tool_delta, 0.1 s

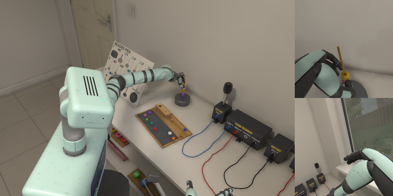R 151 543 331, 45 44 78, 90 -21 -39, 81, tips 13 -10 103, 18 89 104, 3 90 105. L 227 850 1216, 56 82 -11, -19 0 -98, 17, tips 14 -19 90, 14 -60 91, 5 -37 60. Base. Camera 981, 0 62 79, 100 0 0

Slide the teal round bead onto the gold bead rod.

R500500500 L491499490500500500501t500500500i500500500m500500501 B500500500
